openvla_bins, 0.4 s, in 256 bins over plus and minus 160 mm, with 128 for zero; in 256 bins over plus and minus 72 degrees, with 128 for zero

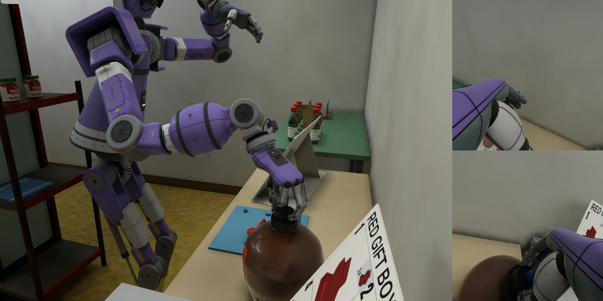R 128 130 735, 2 95 30, 64 22 -74, 32, tips 10 23 124, 25 70 125, 7 71 125, -10 43 56. L 56 -395 1123, 8 83 -55, -98 -4 -20, 96, tips 15 12 123, 21 -106 124, 4 -106 125, -13 -107 122. Base. Camera 572, -1 -95 -30

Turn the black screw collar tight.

128 129 128 129 143 133 47 130 127 128 128 128 128 128 128 128 128 128 128 128 128 128 128 128 128 255 128 128 128 128 128 128 128 128 128 128 128 128 128 128 128
